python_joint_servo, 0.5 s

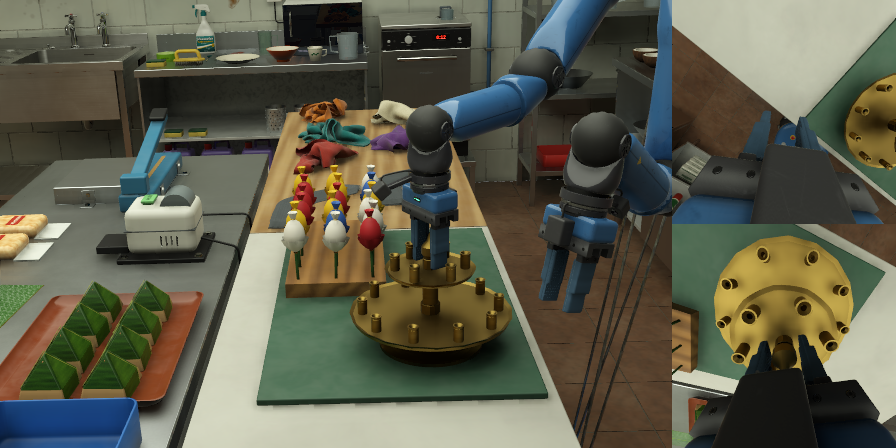R joints -47 47 43 0 -90 -164, 493 230 175, 0 0 -100, -52 85 0, 40. L joints 52 1 122 6 -110 -19, 333 502 218, 21 12 -97, 50 -87 0, 38. Torso joints 842. Base. Camera 605 1625 738, 3 -94 -34, -100 -2 -4
right.servo_j([-0.824, 0.821, 0.750, -0.003, -1.575, -2.869])
right.gripper.move(0.040)
left.servo_j([0.901, 0.019, 2.124, 0.097, -1.911, -0.336])
left.gripper.move(0.038)
torso.move(0.842)
base.move(0.000, 0.000, 0.000)

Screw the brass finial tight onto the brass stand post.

right.servo_j([-0.824, 0.818, 0.757, -0.003, -1.579, -2.891])
right.gripper.move(0.000)
